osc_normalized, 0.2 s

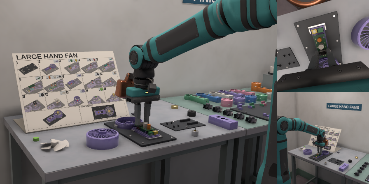R 512 244 49, 0 0 -100, -39 92 0, 25. Camera -556 429 373, 97 -15 -20, -15 -99 2

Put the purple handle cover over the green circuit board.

[0.005, -0.026, 0.089, 0.000, 0.000, 0.000, 0.44]
